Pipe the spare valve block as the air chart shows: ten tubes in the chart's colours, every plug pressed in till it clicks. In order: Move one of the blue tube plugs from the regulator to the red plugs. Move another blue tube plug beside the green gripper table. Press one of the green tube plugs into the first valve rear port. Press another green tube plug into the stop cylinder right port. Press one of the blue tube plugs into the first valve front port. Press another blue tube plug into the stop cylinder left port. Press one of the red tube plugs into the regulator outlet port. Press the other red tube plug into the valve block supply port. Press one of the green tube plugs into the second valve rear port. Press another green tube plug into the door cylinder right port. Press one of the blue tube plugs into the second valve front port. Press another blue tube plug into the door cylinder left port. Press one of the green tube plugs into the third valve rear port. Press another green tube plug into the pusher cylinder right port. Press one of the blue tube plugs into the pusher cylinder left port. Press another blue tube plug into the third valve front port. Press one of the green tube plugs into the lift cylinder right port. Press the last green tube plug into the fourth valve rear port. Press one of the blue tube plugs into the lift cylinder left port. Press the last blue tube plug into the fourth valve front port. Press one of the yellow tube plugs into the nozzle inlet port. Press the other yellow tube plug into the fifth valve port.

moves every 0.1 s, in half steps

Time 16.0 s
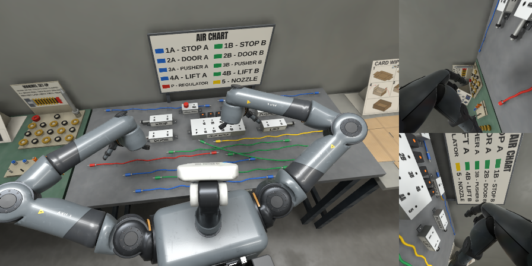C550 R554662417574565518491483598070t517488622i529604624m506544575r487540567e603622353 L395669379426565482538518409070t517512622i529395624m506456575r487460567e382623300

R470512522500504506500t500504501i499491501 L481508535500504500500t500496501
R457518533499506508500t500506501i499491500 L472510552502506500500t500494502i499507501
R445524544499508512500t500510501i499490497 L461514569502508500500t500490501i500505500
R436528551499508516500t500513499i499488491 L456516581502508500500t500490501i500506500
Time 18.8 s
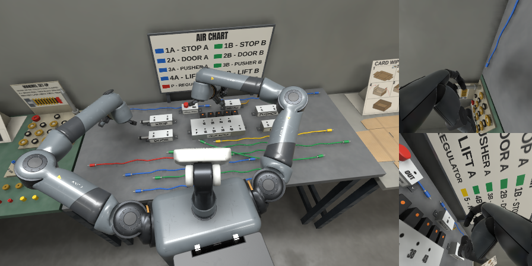C550 R524674448560579507507485599010t517528607i526565609m506544575r487540567e574623385 L374676423424564493526521406028t517484608i527423609m506456575r487460567e382627324

R494500502500500502500 L498498504
R485508513500502504500 L491504519500502500500
R472514524500504506500 L479510539500504500500
R460516531499506508500 L470510552502506500500
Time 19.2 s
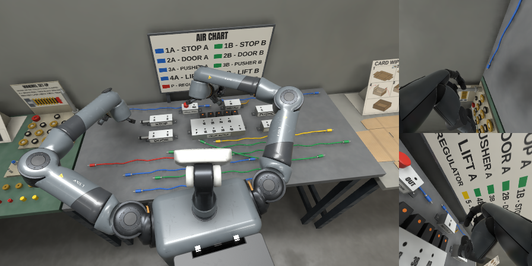C550 R520675450558581506509486599010t517528607i526565609m506544575r487540567e571624386 L372676427424564494525521406028t517484608i527423609m506456575r487460567e383627326

R447522540497506512500 L463512565502508500500
R443528546499506514500 L460518577504508500500
R448540546499506512500 L464530582504508500500
R457548545499504510500 L470540582502508500500
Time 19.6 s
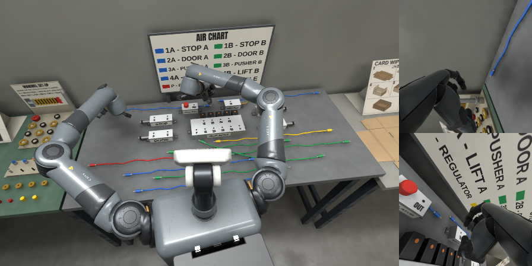C550 R507683460551586501516489598010t517528607i526565609m506544575r487540567e558630392 L363682444423564499520523405028t517484608i527423609m506456575r487460567e386631336

R473556542500502506500 L478550577
R485560537502502504500 L487556571
R494558530 L492556560502502500500
R498548524 L495548548
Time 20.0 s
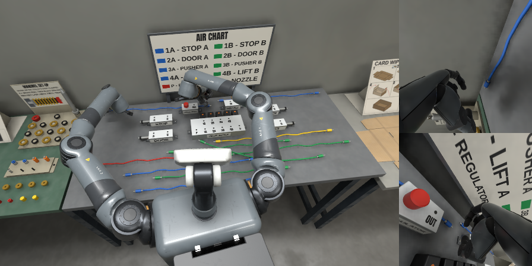C550 R504695468549587501518489598010t517528607i526565609m506544575r487540567e551637395 L360694459424565500519522404028t517484608i527423609m506456575r487460567e393640349

R499532514 L498532530
R500516506 L499516516
R500506502 L499508508
R500504502 L502504504
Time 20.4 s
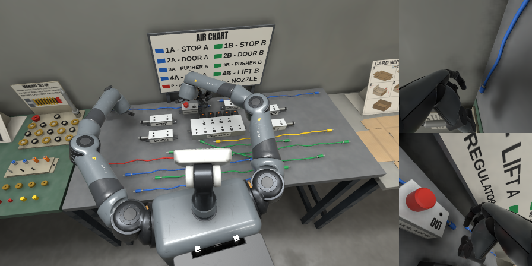C550 R504699470549587501517489598010t517528607i526565609m506544575r487540567e549640396 L360697462423564500519523404028t517484608i527423609m506456575r487460567e397645354

hold
hold
L500500500
hold
R502500500 Lt500499500i500501500
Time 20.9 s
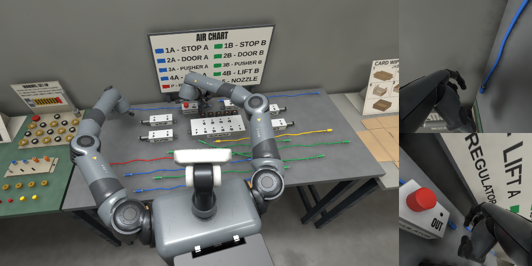C550 R504699470549587501517489598010t517528607i526565609m506544575r487540567e549640396 L360698462423564501519523404028t517484608i527423609m506456575r487460567e397645354

R504508506 L502508506500502500500
R505516514 L503516512502504500500t500498500i500502500
R504528524500498498500 L503526518502504500500t500497500i500503499m500500499
R504534526 L503534518500504500500t500499500i500501500m500500499
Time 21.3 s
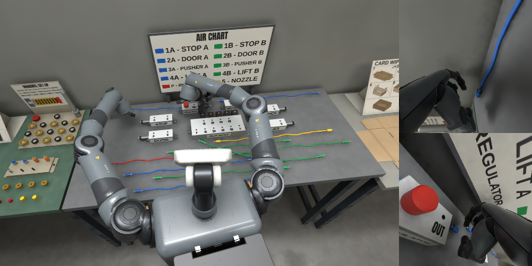C550 R505703474549587502517489598010t517528607i526565609m506544575r487540567e548642396 L360702465424564503517524404025t517482608i527425609m506456575r487460567e399647355

R503536520 L503536514m500501500
R501534512 L500532506m500500501
R500528504 L500528500
R500522500 L500522498
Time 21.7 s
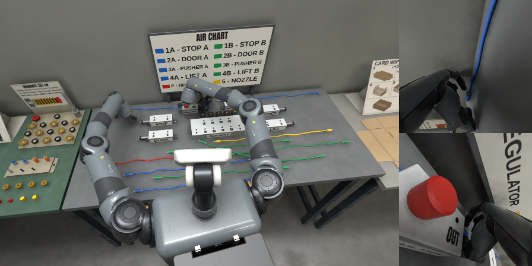C550 R505710476549587502517489598010t517528607i526565609m506544575r487540567e545647397 L360709467424564503516523404025t517482608i527425609m506456575r487460567e401652358

R500516500 L502516498
R500512500 L500510500
hold
Rt500499501
hold
Lt502501501
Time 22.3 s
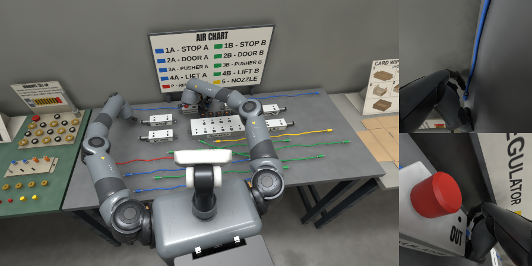C550 R505710476549587502517488598009t517528607i526565608m506544575r487540567e545647397 L361710466424564503516523404024t516481607i527425609m506456575r487460567e401653358

Ri500500501
Ri500500502 L498500502t503502501
L496496500
Rt500499502 L494496500
Ri500501502 L494502502
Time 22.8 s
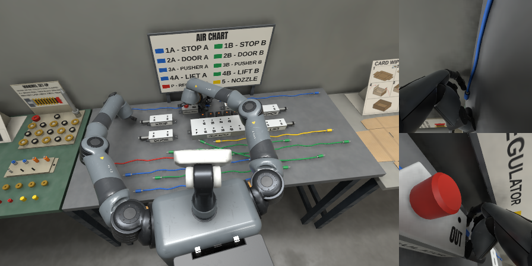C550 R505710476549587503517488598009t517528607i526564608m506544575r487540567e545647397 L360709466424564503516523404026t519483608i527425609m506456575r487460567e401652358

L498506504t499500500
L500508504
Rt500498501 L500508502
hold
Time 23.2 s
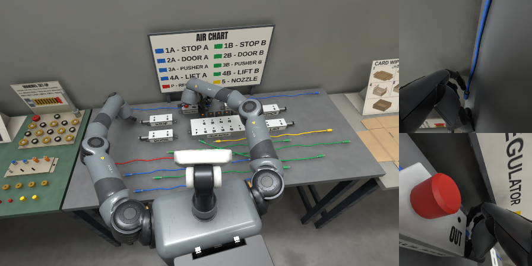C550 R505710476549587503517488598009t517528608i526564609m506544575r487540567e545647397 L360709466424564503516524404025t516482607i527425609m506456575r487460567e401653358

Ri500501502 Lt501500500
hold
Rt500501500i500498501 Lt501497500i500503500
Rt500504500i499495500 Lt501495500i500505500
hold
Rt500504500i499495500 Li500505500
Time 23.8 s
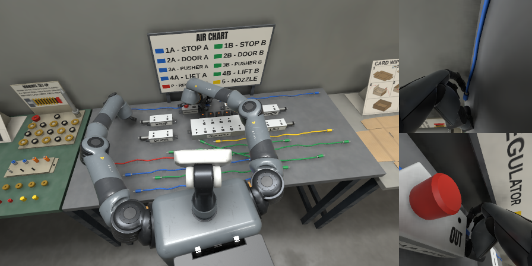C550 R505710476549587503517488598004t517531608i525560608m506544575r487540567e545647397 L360710466424564503516523404019t517478607i526429609m506456575r487460567e401653358

Ri499496501 Li500505500
Ri500496501 Lt501498501i500505500
Rt501501498i500498499m500500499 Lt501498500i500499500
Rt502511494i499490494m500500497r500500497 Lt500497500i500498500
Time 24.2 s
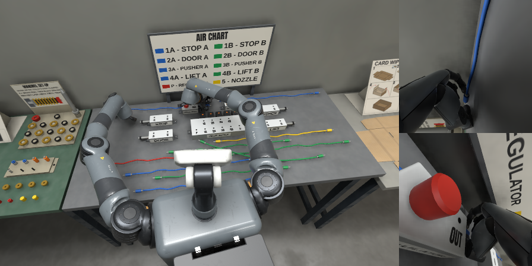C550 R505711476549587503517488598002t517532607i525558608m506544575r487540567e545647397 L360710466424564503516523404015t517476608i526433609m506456575r487460567e401653358

Rt504519489i499483489 Lt500496500
Rt504521489i499482488m500500497r500500497
Ri498480488m500500497r500500497 Lt501496500
Ri498480487m500500497r500500497
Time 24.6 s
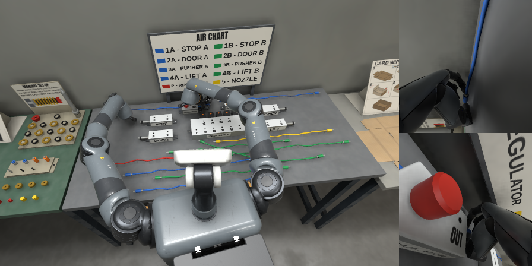C550 R505711476549587503517488598000t515536605i525558607m506544571r487540563e545647397 L360710466424564503516523404012t517472608i526431609m506456575r487460567e401653358

Rm500500497r500500497
Rm500500497r500500497 Lt500498500
hold
Rt506518492m500500497r500501497
Lt500499500
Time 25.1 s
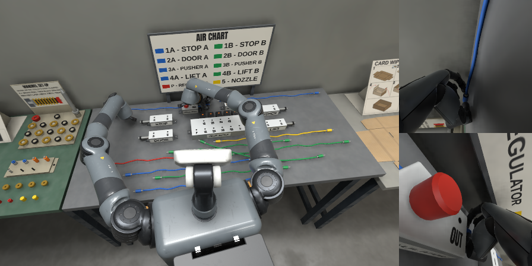C550 R505711477549587503517488598000t515536605i525557607m506544567r487541559e545647397 L360710466424564503516524404010t517470608i526431609m506456575r487460567e401653358

Rm500500497 Lt500499500
Rm500501498r500501499
Lt500499500
Lt500499500
hold
Lt501498498i500506498m500500499r500500499
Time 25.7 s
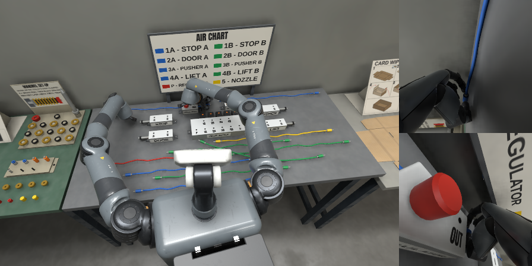C550 R505711476549587503517488598000t514537605i525557608m506545564r487542557e545647397 L360710466424564503516524404008t517469608i526431609m506456575r487460567e401653358

Lt500502500i500503500r500501500
Lt500499500i499505500r500500501
Rt507517492i498479486m500500499r500501499 Li500504501r500500501
Li500505500
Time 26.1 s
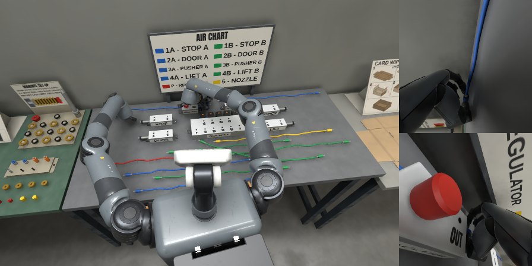C550 R505711476549587503517488598000t514537605i525557608m506545564r486542557e545647397 L360710466424564503516524404005t517468607i525437609m506456574r487460567e401653358

Li499505500
Lt500498500i499505500
Li500503500
Lt501497498i500505497r500500499
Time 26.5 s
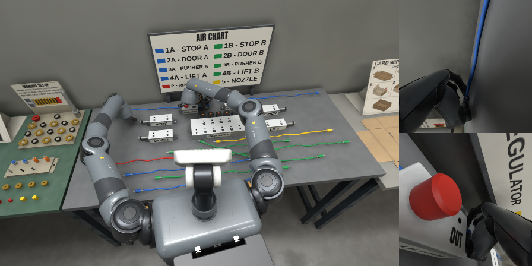C550 R505710476549587503517488598000t514536605i525557608m506545563r486543556e545647397 L360710466424564503516524404002t517467608i525441610m506456574r487460567e401653358

Lt502488493i499512491m500500497r500500497
Rt508517492i499479485 Lt504480488i499519486
Lt504479488i499519487m500500497r500500497
Lt504478487i498520486m500500497r500500497
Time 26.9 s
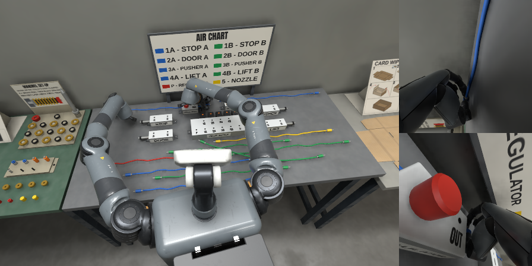C550 R505710476549587503517488598000t515536605i525557608m506545563r486543556e545647397 L360710466424564503516524404001t517466607i525442608m506456572r487460564e401653358

R500508496 L500498502t504477487i498521486m500500497r500500497
R500502496 L500494504t505477487m500500497r500500497
R500492496 L502484504500500498500m500500497r500500497
R500480496498500502500 L502474504500500496500t507482489i499518487m500500497
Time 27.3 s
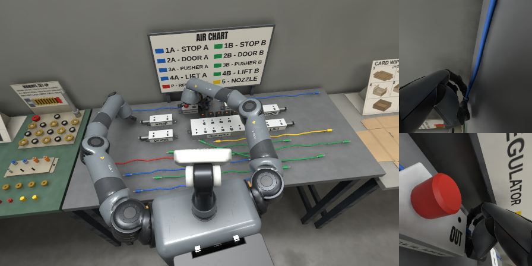C550 R505710476549587502517488598000t515536606i525557608m506545563r486543556e545647397 L360708467424565503516523404000t514465607i525442610m506456568r487460560e401652358

R499462492500500506500t507516492i499480484 L500460502500500494500t507486493i499515490m500500497r500499497
R501448486499500510500t506512495i499483487 L500448498501500492500t506491495i499511493m500500497
R501434484499500514500t506508498i499487491m500501499r500501499 L501436492501500488500m500500497r500499498
R503426484499500516500t505506499i499489492 L503428482501500484500m500499498r500499498
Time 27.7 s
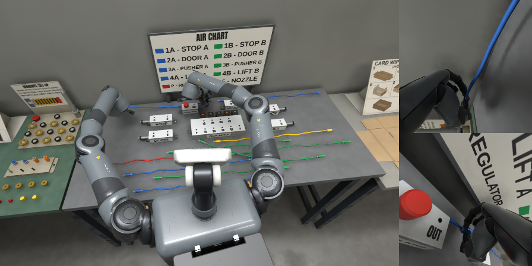C550 R504700474543590502517490598000t517534607i525557608m506545563r486543556e551641396 L360698467428569504517523404000t516466608i525443609m506456564r487459557e399647355

R501420484499500518500 L504420468501500480500t503488494i499511493r500499499
R499416482498500522500t503510496i499488491m500500501r500499501 L505416456502500478500t504486492i499513491r500499499
R498420476498500528500t503510496i499489492 L506420446502500472500t504483491i499515490
R498428468498500534500m500499501 L510428439502500466500t505481489i499517488
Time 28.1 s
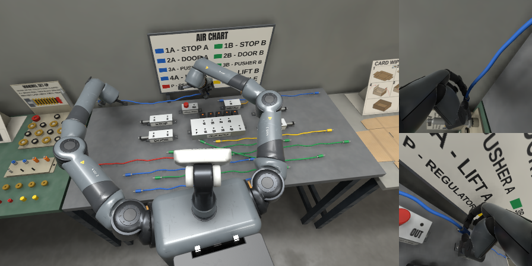C550 R504683470527596501518494598002t518533608i525556608m506546563r486543556e560634393 L362681458440580505520521404001t516466607i525443609m506455563r486457556e390638344

R497444456497500542500t503513495i499487491 L517444433501500458500t505479488i499519486
R494458443497500548500t503515493i499485489 L521456429502500450500t505477486i498521484
R489474435496500552500t504517491i499483487 L527472428502500446500
R481488428496500554500t504519490i499481485 L531486428502500444500t506477486
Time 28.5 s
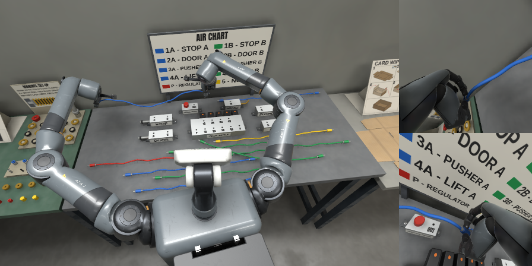C550 R501674458494600499518502598001t518533607i525556608m506545563r486543556e577633388 L367672443470595508526516405000t515466607i525443609m506455563r486457556e381635329

R478500422496502552500t505521489i499480484 L537500429502500448500
R478510416495502548500 L541510433499502452500
R484518417497504542500t505520490 L548520449497506456500
R494526421499508538500 L554528472495508458500
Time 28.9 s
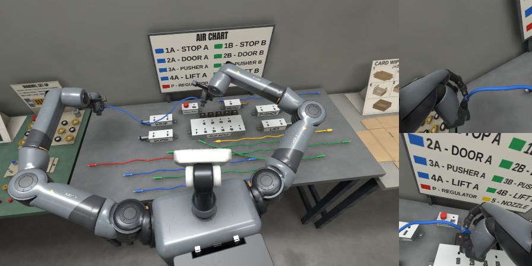C550 R496674440460592498518510598000t517534606i525556608m506545563r486543556e592636380 L377673430505600509528507404000t514466607i525443609m506455563r486457556e375638315

R507534430499516536500 L560536508489504457500
R518538443498520532500 L561542539487502455500
R521536457498522524500 L560542557487500459500t508479487i498519486e517526571
R520530467499520516500 L548536558486498467500t508483490i499516489
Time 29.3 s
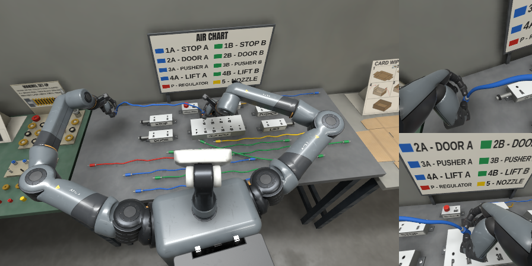C550 R498681428440580505528516595000t516535606i525556608m506545563r486543556e603638369 L391681436535594500526490404000t514466607i525443609m506455563r486457556e377643324

R516520477499514508500t506516494i499482487 L533522543491500479500t507485492i499514491
R511512487500508504500t505511496i499486489m500501498r500501499 L520516526497500488500
R504504494500504502500t504507499i499489493 L509506511t505486492
R500502498m500500499 Lt505485492
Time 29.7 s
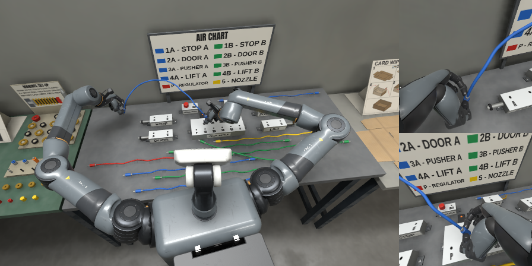C550 R500684425437577509535517592001t517534607i525556608m506546562r486543556e606638366 L397684442546589496524483404001t517466608i525443609m506455563r486457556e380646333

Rm500500501 L500500500
Lt505484491
Li499515490
Lt505483490 B496500504
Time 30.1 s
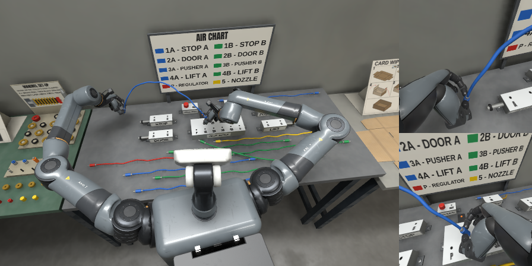C550 R500685425437577509534517592002t517533608i525556608m506546563r486544555e605638366 L397684442545589496524484404001t517466608i525443609m506455563r486457556e380646333

Li499516489 B486500515
Lt505482490 B471499530
R499494490 L497494490i499517489 B457498545
Lt505481489 B447497554
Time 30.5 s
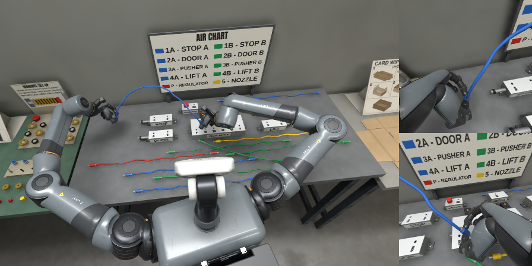C550 R493685414436577504527518595002t518533608i525556608m506546563r486544555e602638364 L388685424545589499532483407001t517466608i525443609m506455563r486457556e380646312

R499494492 L499492488i499517488 B443497557
Lt505480488i499518488 B445497554
R502502504 B452498547
R502502504 Li499518487 B464499535
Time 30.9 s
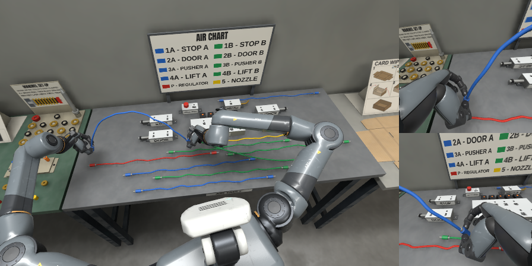C550 R480684388436577494511517598002t518533608i525556608m506546563r486544555e596638358 L375684379545589508547484413001t517466608i525443609m506455563r486457556e385646269

Lt505479487 B478499520
R502502506 L499504508i499519486
L501506512t506478487i499520486
Rt502509496i499490493m500499501r500499501 Lt506478486
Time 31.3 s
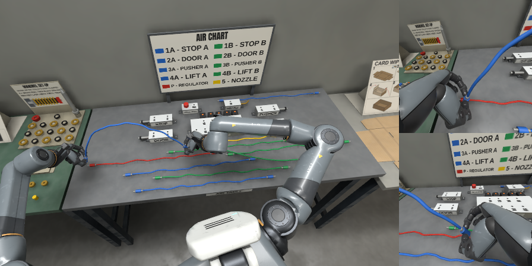C550 R478684382437577492508517598002t518533608i525556608m506546563r486544555e595638355 L374684370545589509550484415001t517466608i525443609m506455563r486457556e388646260

Lt506477486i499520485
L498496494500500500500
hold
hold
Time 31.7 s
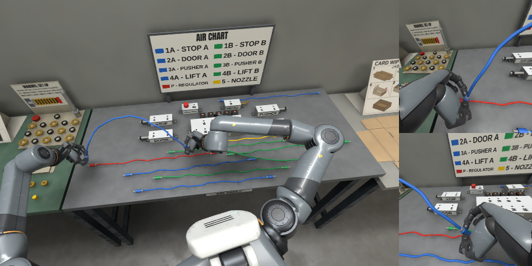C550 R478684382437577492508517598001t517533608i525556608m506545564r486543556e595638355 L374684370545589509550484415001t517466608i525443609m506455563r486457556e388646261

hold
hold
hold
hold
